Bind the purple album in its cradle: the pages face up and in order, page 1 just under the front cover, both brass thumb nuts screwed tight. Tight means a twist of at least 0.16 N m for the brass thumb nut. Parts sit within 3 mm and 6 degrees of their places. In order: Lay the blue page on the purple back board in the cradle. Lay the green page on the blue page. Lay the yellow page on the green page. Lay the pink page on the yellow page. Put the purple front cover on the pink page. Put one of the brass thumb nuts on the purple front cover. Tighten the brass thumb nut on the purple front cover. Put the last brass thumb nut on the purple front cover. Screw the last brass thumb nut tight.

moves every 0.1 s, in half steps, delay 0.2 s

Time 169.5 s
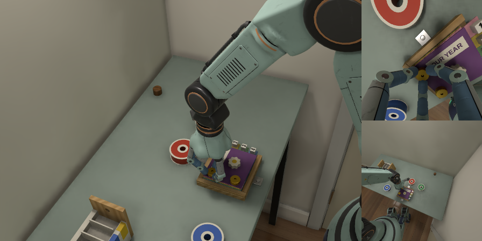C545 R504692398501600500597499478018t500484646i517507646m487510645e549563362

Rt501522488i467494481
Rt501517492i475491486m519483487
R500500500500496500500t500506498i491498497m506493497
R500496500500492500500t500499500i502499500m501502500
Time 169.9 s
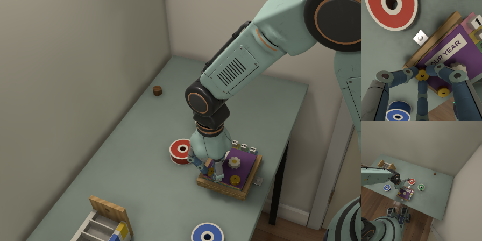C545 R504692398500600500597500476018t500484646i515509646m485509646e549563362

R499496498500486500500t500497500i503500500m499502500
R500492500500480500500t500496499i504501499m497503499
R502478499500468500500t500494500i504503500m495502500
R507468496500456500500
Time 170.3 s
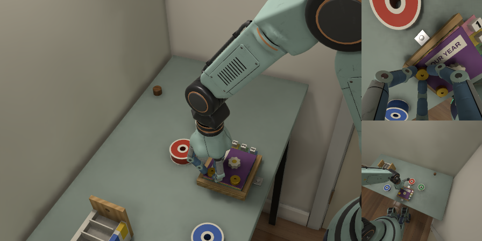C545 R504691398500600500599500484023t500481646i519509646m484511646e549563362

R527470487500440500500i501502501
R549480478500426500500m498500500
R559496475500422500500i500501500
R557510475500422500500
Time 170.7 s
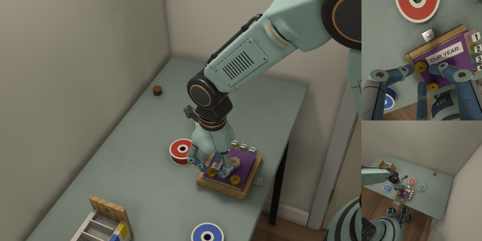C545 R508685396500600500597500522032t500476646i522511646m480513646e557560357

R537518484499426498500
R514522492499434498500
R502524499500446500500
R500522500500458500500
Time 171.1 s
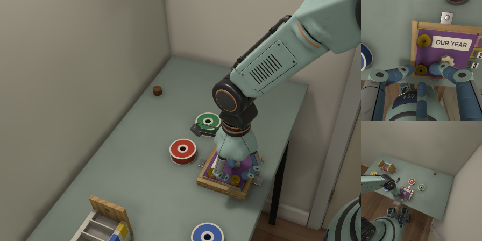C545 R518687391500600500570500571033t500476647i521512646m479513646e560559355

R500512500500476500500
hold
hold
R500500500500504500500t500505500i496498500m504498500
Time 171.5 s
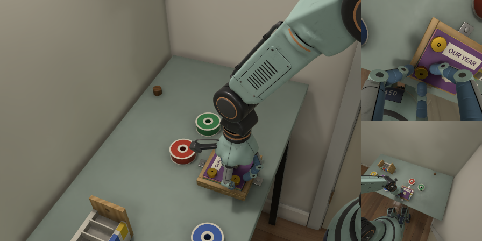C545 R518691391501600499549500587033t500476647i522512646m479513646e558559357

R498502501500510500500
R498502501500514500500t500505500i496498500m504498500
R500500500500516500500t500505500i496498500m504498500
R500502500500524500500t500499500i496498500m504498500
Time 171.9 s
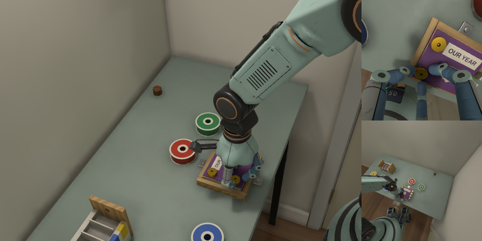C545 R518691391501600499554500584026t500480647i519511646m482511646e558559357

R500504500500532500500i496498500m504497500
R500504500500534500500t500506498i494497498m504496498
R500504500500532500500t500516494i484492491m515490491
R500506500500530500500t500523489i475488483m524485483
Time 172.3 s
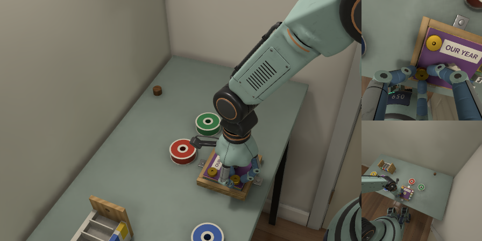C545 R518691391500600499567500575022t500480647i517509647m484510647e558560357

R500504500500530500500t500523487i473487481m526483481
R500504500500530500500i473488482m524482482
R500502500500530500500i473490483m522480483
R500502500500530500500i473491483
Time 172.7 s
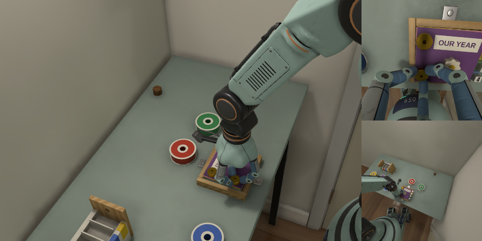C545 R518692391500600499584500554018t500483646i516505645m488512645e557560357

R500502500500528500500i472493483m520478483
R499502503502518499500
Ri470494483m519478484
R499502503500502500500
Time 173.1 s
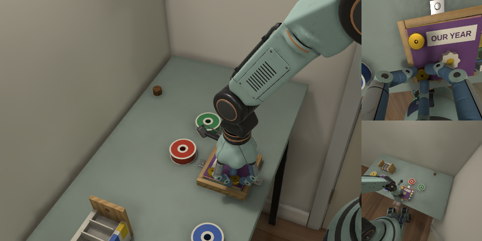C545 R518692391500600500593500536018t500484646i517504645m489513645e557560357

Ri469495483m518477484
hold
Rt500516492i477493488m517484488
Rt500506498i491499497m505493497
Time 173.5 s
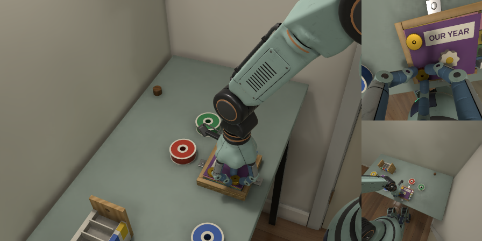C545 R518692391500600500594500535018t500484646i517504645m489513645e557560357

R501500502t500499500i501500500m499500500
R501498502t500497500i503502500m497501500
R499496503t500495500i504503500m496502500
R498490501t500483499i513512500m482506500
R500482500t500471500i522517501m473510501
R502464499t500472500i522517501m473511501
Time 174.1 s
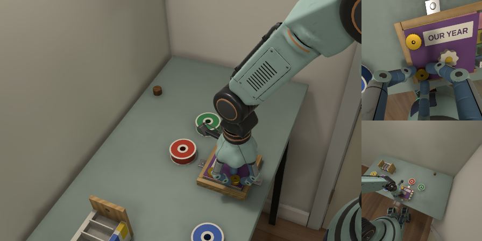C545 R517691391500600500594500535027t500478646i521507646m485515646e558559356

R500442500
R500420500t500493500m491504500
R500410500i503503500m496501500
R500414500
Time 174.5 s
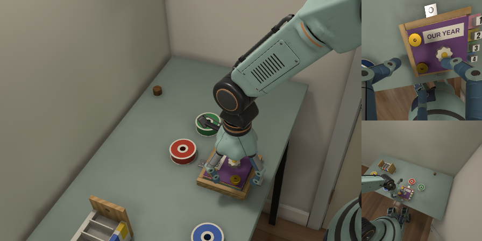C545 R518681391500600500594500535085t500449646i544524647m458526647e567557351

R500428500
R500446500
R500462500
R500480500
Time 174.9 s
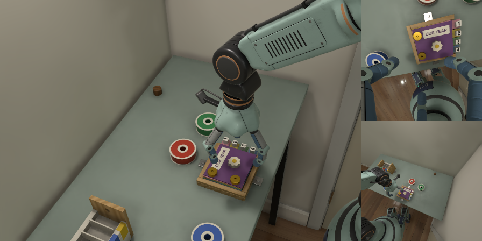C545 R517664391500600500594500535088t500448646i545526647m455526647e576556344

hold
hold
R500500500
hold
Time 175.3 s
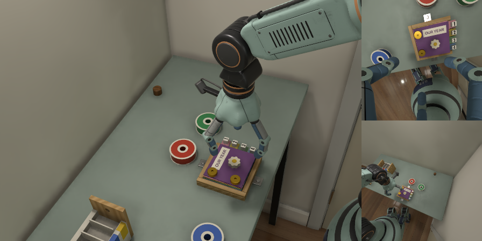C545 R518660391500600500594500535088t500448646i545526647m455526647e577556343

hold
hold
hold
hold
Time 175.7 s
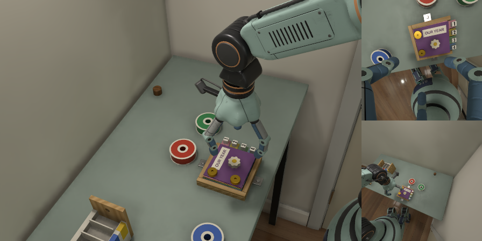C545 R518660391500600500594500535088t500448646i545526647m455526647e577556343

hold
hold
hold
hold
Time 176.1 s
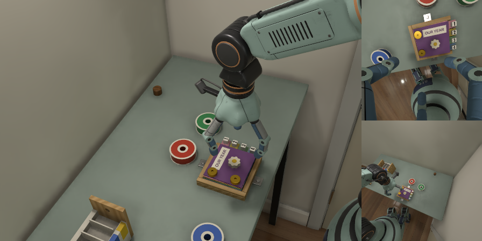C545 R518660391500600500594500535088t500448646i545526647m455526647e577556343

done
